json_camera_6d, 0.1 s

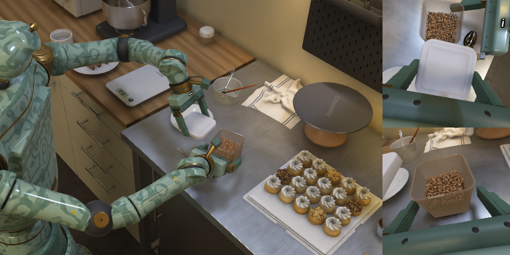R 96 86 1613, 46 -18 87, 85 37 -37, 110. L 14 -13 1610, 32 84 43, -60 54 -59, 95. Camera 1195, 2 -74 -68
{"right": {"position": [0.096, 0.086, 1.613], "rotation": [0.250, -0.913, -0.322, 0.853, 0.365, -0.374], "gripper": 0.110}, "left": {"position": [0.014, -0.013, 1.610], "rotation": [0.732, 0.067, -0.678, -0.599, 0.537, -0.594], "gripper": 0.095}}

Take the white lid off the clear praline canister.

{"right": {"position": [0.096, 0.086, 1.614], "rotation": [0.249, -0.913, -0.324, 0.852, 0.365, -0.374], "gripper": 0.110}, "left": {"position": [-0.033, -0.011, 1.637], "rotation": [0.714, 0.096, -0.694, -0.632, 0.514, -0.580], "gripper": 0.085}}
